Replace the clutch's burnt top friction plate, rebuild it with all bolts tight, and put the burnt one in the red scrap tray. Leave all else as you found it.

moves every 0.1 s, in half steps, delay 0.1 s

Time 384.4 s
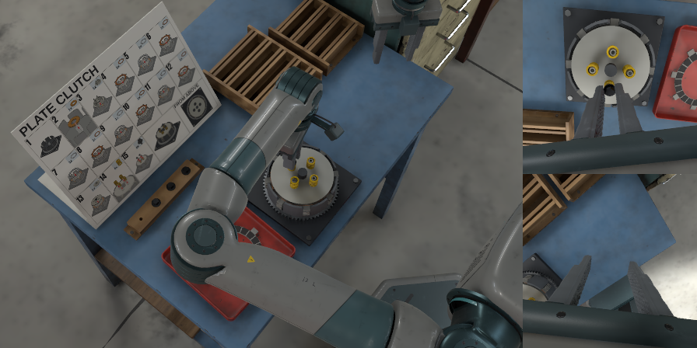C563 R572797466500600500599500511060e654722489 L517818414500600500466499406018e479747338

L502498498500360500500e502480498
L502498496500360498500
L500498498500360500500
L500498498500360500500
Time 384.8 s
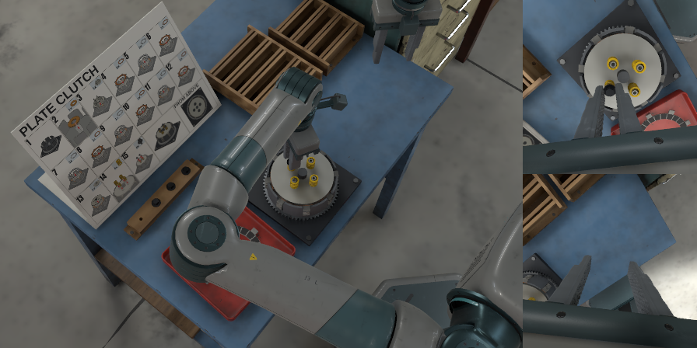C563 R572797466500600500599500511060e654722488 L517818414500600500547500412018e479744338

L500498498500360500500
L500500498500358500500e504482500
L500498498502358500500
L500498498502360500500
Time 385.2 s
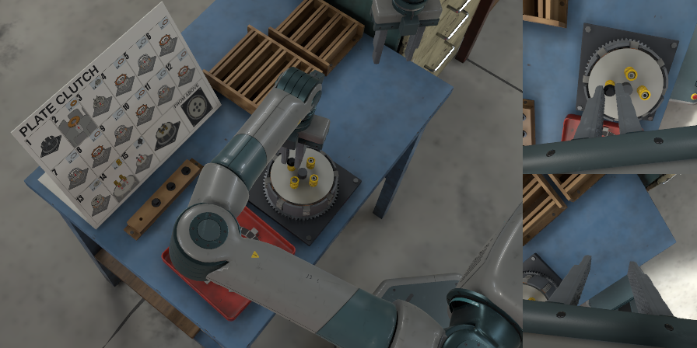C563 R572797466500600500599500511060e654722489 L517818414500600500597499475018e480741338

L500498496500360500500
L500498496500360500500
L500498498500358500500e508476503
L500498498500360500500
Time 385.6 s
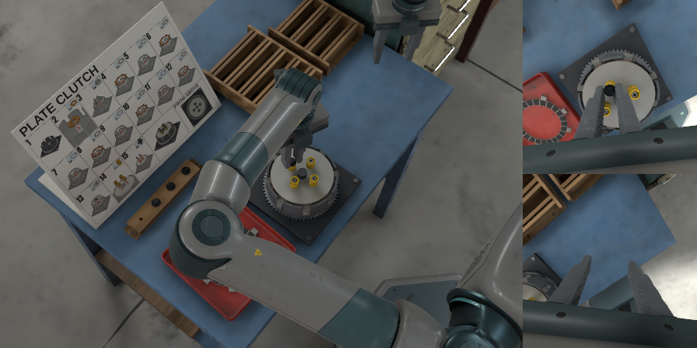C563 R572797466500600500599500511060e654722489 L517818414500600500584500555018e480738338

L500498498500360500500
L500498496500360500500
L500498496500364500500
L500498496500392500500e509478505
